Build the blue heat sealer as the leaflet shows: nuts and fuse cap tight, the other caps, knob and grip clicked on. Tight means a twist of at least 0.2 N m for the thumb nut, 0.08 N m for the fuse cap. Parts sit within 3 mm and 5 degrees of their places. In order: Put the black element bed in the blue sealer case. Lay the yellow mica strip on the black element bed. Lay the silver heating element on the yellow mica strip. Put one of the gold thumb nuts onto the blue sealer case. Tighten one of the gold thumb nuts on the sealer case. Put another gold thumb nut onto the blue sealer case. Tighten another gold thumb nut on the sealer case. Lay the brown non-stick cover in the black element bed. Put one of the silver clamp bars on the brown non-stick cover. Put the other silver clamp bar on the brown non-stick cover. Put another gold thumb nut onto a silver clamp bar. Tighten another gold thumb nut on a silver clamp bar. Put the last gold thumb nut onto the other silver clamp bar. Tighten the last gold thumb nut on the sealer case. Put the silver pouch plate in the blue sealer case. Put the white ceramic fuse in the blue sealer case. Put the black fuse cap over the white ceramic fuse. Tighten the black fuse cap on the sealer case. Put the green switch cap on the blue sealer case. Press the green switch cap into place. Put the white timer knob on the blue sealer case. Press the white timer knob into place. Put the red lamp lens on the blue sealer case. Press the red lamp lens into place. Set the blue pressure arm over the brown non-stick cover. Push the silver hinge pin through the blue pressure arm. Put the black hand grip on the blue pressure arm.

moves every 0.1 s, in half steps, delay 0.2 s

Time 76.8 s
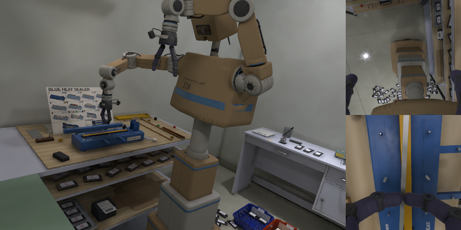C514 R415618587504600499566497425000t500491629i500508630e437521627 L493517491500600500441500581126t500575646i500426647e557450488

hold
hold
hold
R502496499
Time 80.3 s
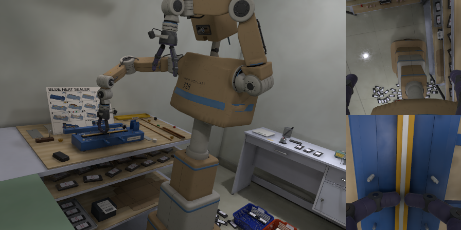C514 R414629585502600498569497427011t500485630i500513630e437527624 L493517491500600500441500581126t500575646i500426647e557450488

hold
R503494501
R503480501
R504462498
R504456498
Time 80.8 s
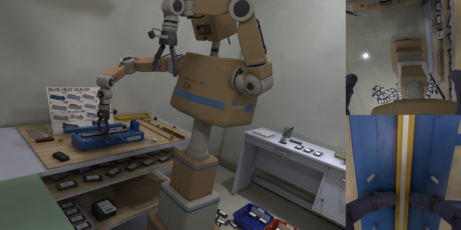C514 R414628586502600498569497427016t500484630i500516630e437526624 L493517491500600500441500581126t500575646i500426647e557450488

R504458500
R504474500
hold
R503496501
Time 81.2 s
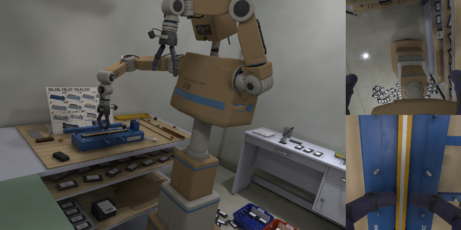C514 R414620585502600498569497427016t500484630i500516630e437523627 L493517491500600500441500581126t500575646i500426647e557450488

hold
hold
Rt500494506i500506506
Rt500479515i500522515
Rt500457517i500543517
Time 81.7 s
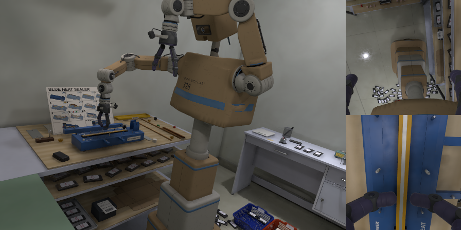C514 R414620586502600498569497427016t500483630i500516630e437523627 L493517491500600500441500581126t500575646i500426647e557450488

Rt500452510i500550510
Rt500464502
Rt500481498i500520498
hold
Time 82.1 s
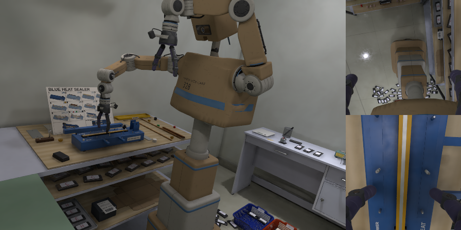C514 R414620586502600498569497427108t500437648i500562649e437523626 L493517491500600500441500581126t500575646i500426647e557450488

hold
R494486525500504500500t500504500i500496500
R484478553500506500500t500512500i500488500
R474480579501508502500t500512500
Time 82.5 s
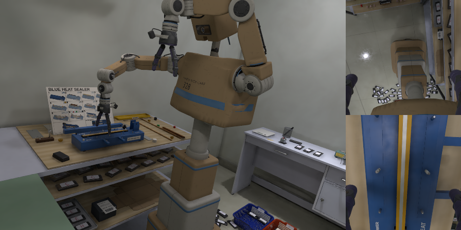C514 R414620586502600498569497427126t500425646i500574647e437522628 L493517491500600500441500581126t500575646i500426647e557450488

R469488597502510504500t500510499i500490499
R466496605503510503500t500507499i500490499
R466502601503510501500t500505500i500489500
R474510579503508501500t500505500i500488500
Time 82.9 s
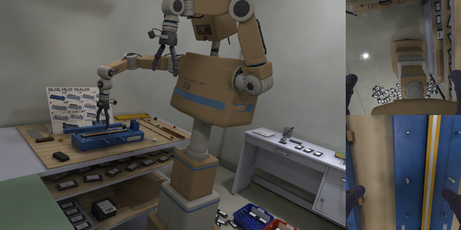C514 R407617604501600499563498423104t500440646i500560647e441521638 L493517491500600500441500581126t500575646i500426647e557450488

R484514553502506504500t500506500i500488500
R494510527t500507500i500488500
R500502509t500508500i500488500
R503496501t500508500i500488500
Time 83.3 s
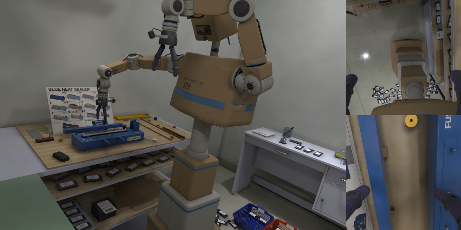C514 R402620619500600500559500419083t500447646i500546647e443522641 L493517491500600500441500581126t500575646i500426647e557450488

Rt500508500i500488500
Rt500508500i500489500
Rt500508500i500495500 B502500501
Rt500511500i500495500 B507500503
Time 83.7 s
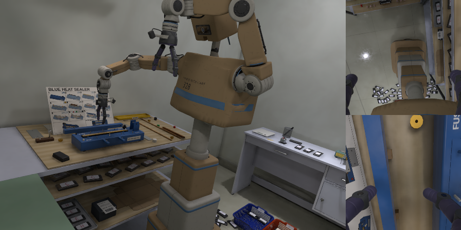C514 R401620620500600500559500419060t500456646i500532647e443522642 L493517491500600500441500581126t500575646i500426647e557450488

Rt500512500 B514499506
Rt500501500 B522498509
Rt500504499i500491498 B529498511
Ri500498499 B536498514
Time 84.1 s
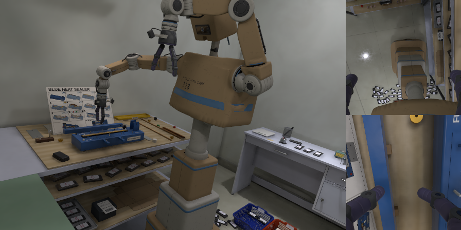C514 R397620616499600500560500420041t500469646i500527647e437522636 L491517488500600500440500580126t500575646i500426647e553451485

Rt500509499i500492498 B540498516
Rt500502500i500504501 B542497517
Rt500501500i500499500 B542497516
R505496502500500500500t500500501i500505501 B541498516
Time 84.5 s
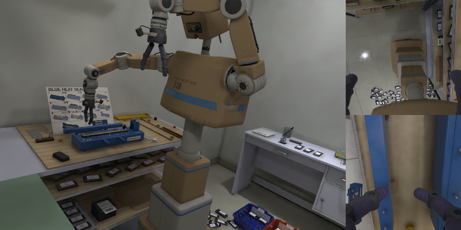C514 R381620600500600500564500423031t500473645i500521645e420522622 L480517477500600500436500577126t500575646i500426647e542451476

R505496502 B538498515
B532498513
B527498510
B520499508
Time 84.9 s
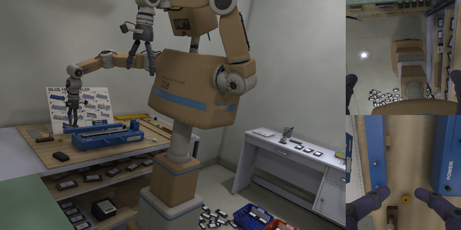C514 R366620583500600500567500426034t500474646i500525646e404522608 L469517464500600500433500574126t500575646i500426647e533450467

B511499505
hold
hold
hold
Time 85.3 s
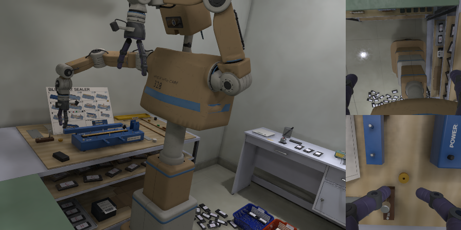C514 R359620576500600500569500427035t500474646i500525646e398522603 L465517459500600500431500573126t500575646i500426647e530450464

hold
hold
hold
hold
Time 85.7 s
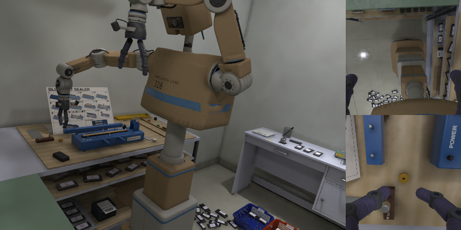C514 R359620576500600500569500427035t500474646i500525646e398522602 L466517459500600500432500573126t500575646i500426647e529450464

hold
R503520497
R499546494
R499566492
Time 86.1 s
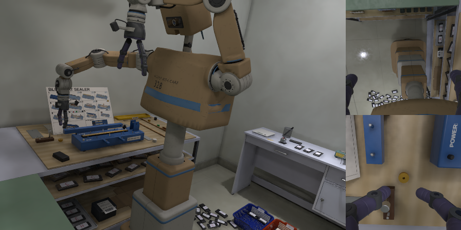C514 R359621576500600500568500427035t500474646i500525646e398523602 L466517459500600500431500573126t500575646i500426647e529450464

R496576491
R499566494
R501546497
R504526500
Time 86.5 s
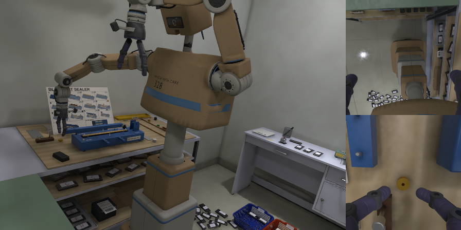C514 R358636574501600500568500427035t500474646i500525646e397532593 L465517459500600500432500573126t500575646i500426647e529450464

R504512500
R502502499
hold
R504498498t500499500
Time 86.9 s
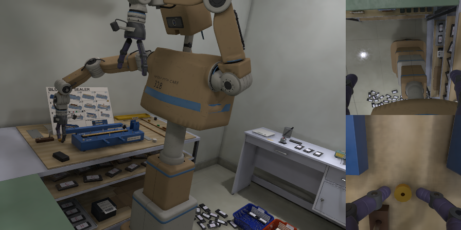C514 R358641574500600500568500427035t500474646i500525646e397535591 L466516459500600500431500573126t500575646i500426647e529450464

hold
Rt500505500i500496500
R504498498
R504500498
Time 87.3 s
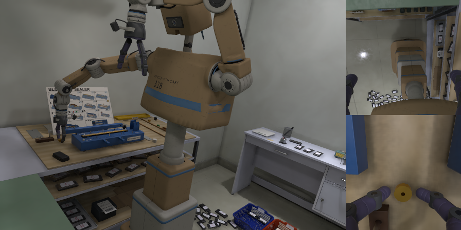C514 R358642574500600500568500427035t500474646i500525646e397535591 L465517459500600500431500573126t500575646i500426647e529450464

Rt500505500i500496500
Rt500505500i500496501
Rt500505500
R505500498t500506499i500495500
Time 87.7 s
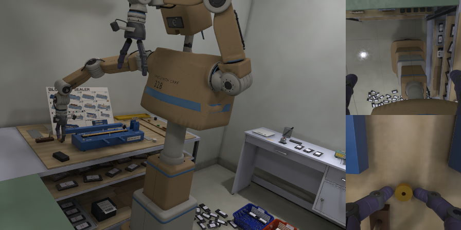C514 R358641574499600500568501427026t500478646i500521646e397535591 L466517459500600500431500573126t500575646i500426647e529450464

Rt500501500i500495500
Rt500504499i500495499
R504492500t500508497i500488496
R504478500t500514494i500482492
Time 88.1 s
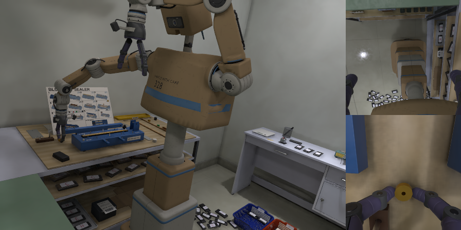C514 R358641574500600500568500427021t500481646i500518647e397535591 L466517459500600500431500573126t500575646i500426647e529450464

R504448500500496500500i500481492 L504498500
R508422499500486500500t500514495i500481492
R520408496500458500500
R532406494500430500500
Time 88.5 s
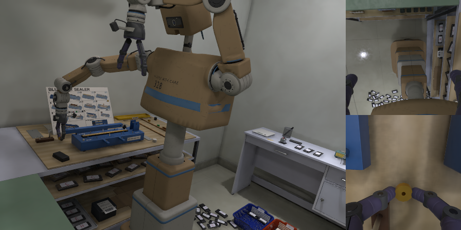C514 R358635574500600500570500429018t500483645i500517646e397529596 L465517459500600500431500573126t500575646i500426647e529450464

R537428495502412499500t500513495
R539456494501406497500
R538476492501404497500e506482513
R538486492500402500500e502484510
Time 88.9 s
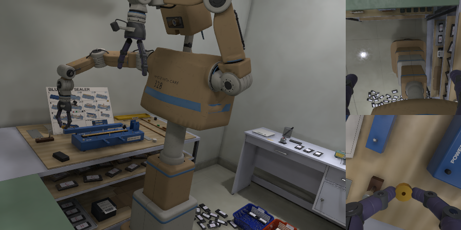C514 R364619573499600500596501473018t500483646i500517646e399520605 L466517459500600500431500573126t500575646i500426647e529450464

R538492492500404500500
R541496493500404500500
R541498493501402497500
R538496492501402497500
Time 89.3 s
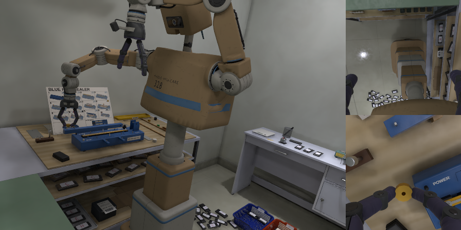C514 R371617571499600500591501542018t500483646i500517646e400518608 L465517459500600500431500573126t500575646i500426647e529450464

R538496492500402500500
R539496494498404501500
R539496494500404500500
R538496492500404500500
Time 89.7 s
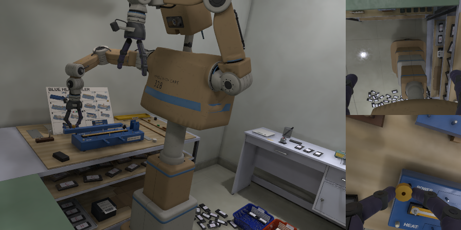C514 R379617569500600500540500592018t500483646i500517646e401518610 L465517459500600500431500573126t500575646i500426647e529450464

R538498492500404500500
R538500492499402498500e497496497
R538500492499406498500e498496496
R536502493500408500500e498500495
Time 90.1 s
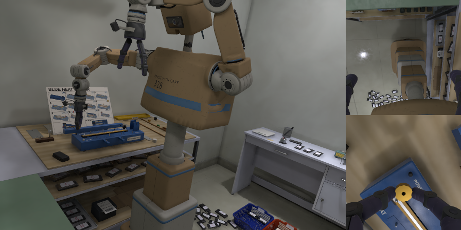C514 R387617568500600500470500595018t500483646i500517646e401517610 L465517459500600500431500573126t500575646i500426647e529450464

R532508494500420500500e497504493
R524512496500440500500e495504489
R516508497500466500500
hold
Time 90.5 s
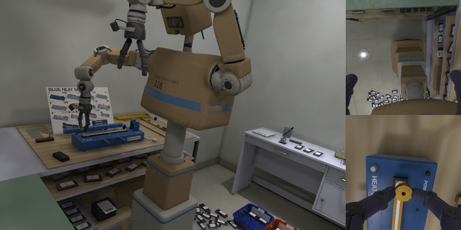C514 R393619566500600500420500560018t500483646i500517646e401518609 L465517459500600500431500573126t500575646i500426647e529450464

R504498500500498500500
R503496501
hold
hold
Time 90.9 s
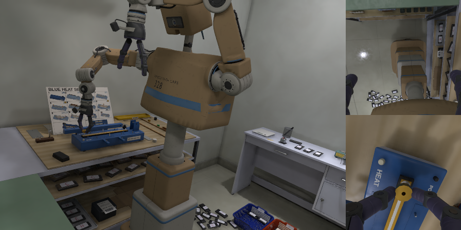C514 R394620566500600500414500551018t500483646i500517646e401518609 L465517459500600500431500573126t500575646i500426647e529450464

hold
R501500502496500502500
R502502504493500503500
R502506504
R503508503
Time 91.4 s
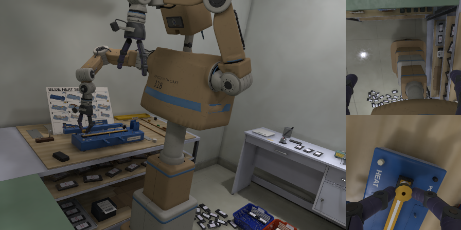C514 R394620566499600498414500551018t500483646i500517646e402518611 L465517459500600500431500573126t500575646i500426647e529450464

R503510501
R502508499
R502504499
R504500498498500501500
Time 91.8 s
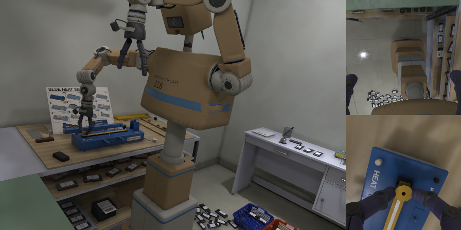C514 R394623567499600497414501551018t500483646i500517646e402519611 L465517459500600500431500573126t500575646i500426647e529450464

hold
hold
hold
hold
